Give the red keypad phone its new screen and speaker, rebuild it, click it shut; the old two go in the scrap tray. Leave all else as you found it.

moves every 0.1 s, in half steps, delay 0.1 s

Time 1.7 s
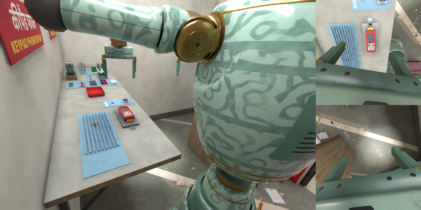C526 R548552464500600499402500480110e619490453 L462545414500600501598500520110e444490343

hold
B500499502
B501498506
L502498499 B502496511
B503494517
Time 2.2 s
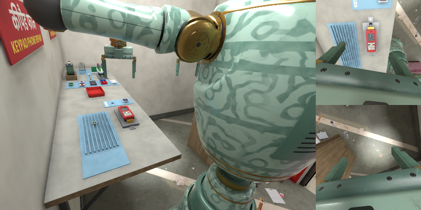C526 R547552464500600499402500479110e619490454 L461545413500600501598500521110e445490342

B505493523
R502498499 B506491528
B506489533
B507487539
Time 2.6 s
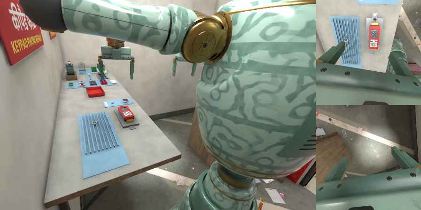C526 R542552464500600499404500472110e614490459 L460545406500600501596500528110e448490336

B509485544
L500500500 B510484549
B510482553
B511481557
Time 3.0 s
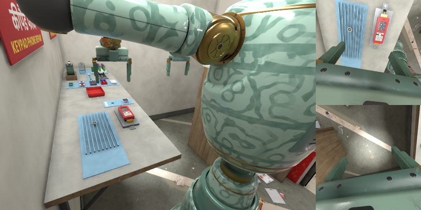C526 R532552463500600499409500458110e605490467 L459545394500600501591500542110e457490323

B512480562
B513479566
B514477569
B515476571
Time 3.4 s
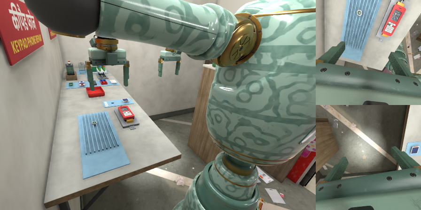C526 R519552458500600499419500441110e590490476 L461545376500600501581500559110e472490307

B516476574
B516475577
B516474579
B516474581
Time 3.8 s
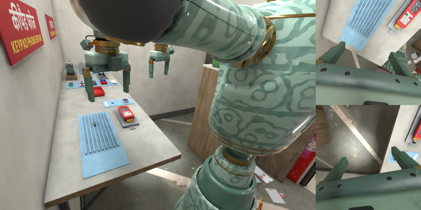C526 R505552449501600499435500424110e570490484 L468545356500600501565500576110e494490292

B517474582
B517473583
B517473583
B517473583
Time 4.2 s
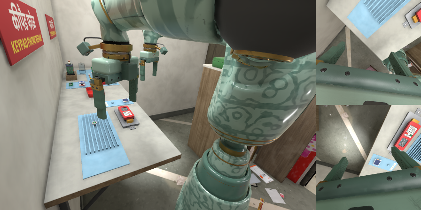C526 R492552436501600499456500410110e547490486 L480545337500600500544500590110e522490281

B518473583
B517473583
B517473582
B517474580
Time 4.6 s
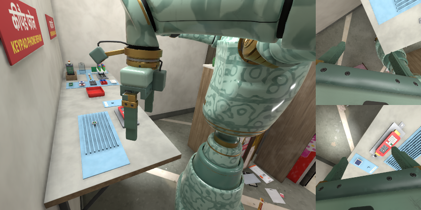C526 R483552421501600500481500402110e523490483 L497545321499600500519500598110e552490278

B516475578
B515475576
B515476573
B514477570
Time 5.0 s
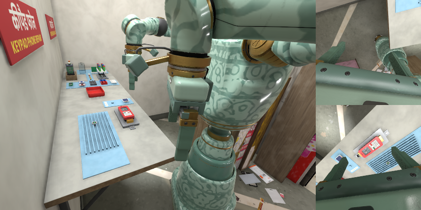C526 R479552404501600500505500400110e502490474 L516545311499600500495500600110e580490283

B514478567
B513479564
B512480560
B511481556
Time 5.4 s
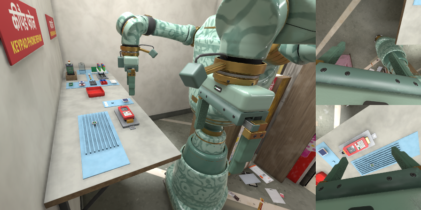C526 R478552390501600500525500403110e486490463 L533545306499600500474500597110e603490292

B510483552
B509485547
B508486542
B507488537
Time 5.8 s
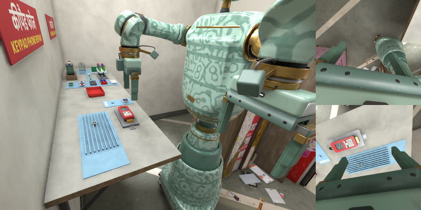C526 R480552379501600500540500408110e476490452 L547545305499600500460500591110e619490302

B506489532
B505491526
B504493521
B503495515
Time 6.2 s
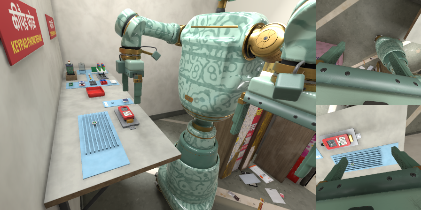C526 R481552372501600500549500413110e471490444 L556545305499600500451500587110e628490310

B502497509
B501499504
hold
hold
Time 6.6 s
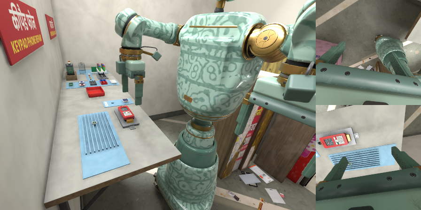C526 R482552371501600500551500414110e469490441 L558545305499600500449500586110e630490312

hold
R497502511500514500460
R492508523500530500460
R487514538500546500466
R484518549500560500500
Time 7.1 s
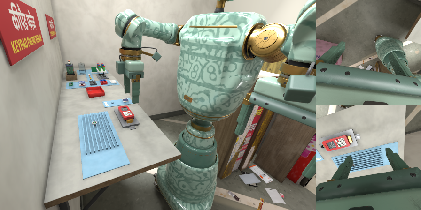C526 R481552373501600500541500409069e467490443 L558545305499600500449500586110e630490312

R482518552500568500500
R483518554500570500500
R485520553500570500500
R483520554500570500500e479530552
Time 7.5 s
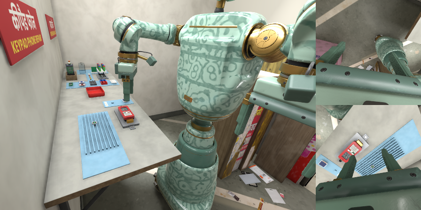C526 R477557384501600500492500400064e461494454 L558545305499600500449500586110e630490312

R483520554500570500500e482532552
R482520552500570500500
R483522547500570500500
R486526543500568500500
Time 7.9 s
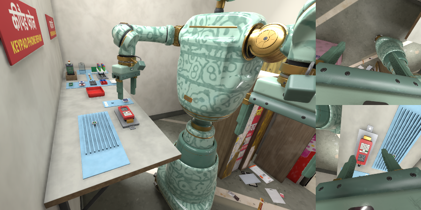C526 R473561396500600499442500419064e457501466 L558545305499600500449500586110e630490312

R488534539500556500500
R490542534500542500500
R492542523500524500500
R496538514
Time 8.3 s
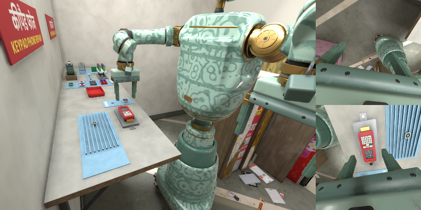C526 R470569404500600499413500451064e456507475 L558545305499600500449500586110e630490312

R500522504
hold
hold
hold
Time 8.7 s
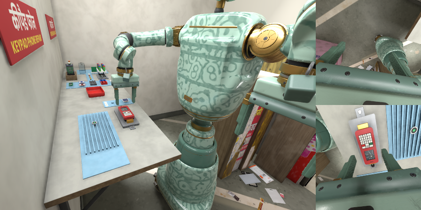C526 R470574406500600499411500454064e456511477 L558545305499600500449500586110e630490312

R500500500
R500504500
R501520502
R501536502502500499500
R500544500
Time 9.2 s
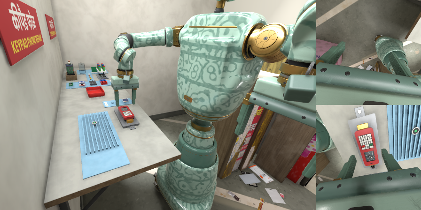C526 R470577406500600500411500454064e456512477 L558545305499600500449500586110e630490312

R498542501
R501532502
R501520502
R500510500
